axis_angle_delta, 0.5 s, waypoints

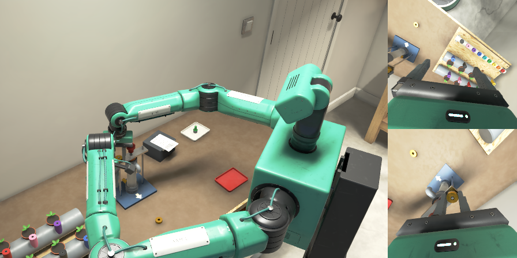R 717 -40 232, 0 0 -100, 87 50 0, 28. L 584 242 350, 0 0 -100, 0 100 0, 110. Base. Camera 14 989 1346, 28 -74 -61, -91 -41 7

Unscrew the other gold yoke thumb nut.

right position: 0.0 -0.2 0.0; rotation: 0.00 0.00 1.00 59.3; gripper: 0.0
left position: 0.0 -0.1 0.0; rotation: 0.73 -0.66 -0.16 0.1
base: 0.0 0.0 0.0
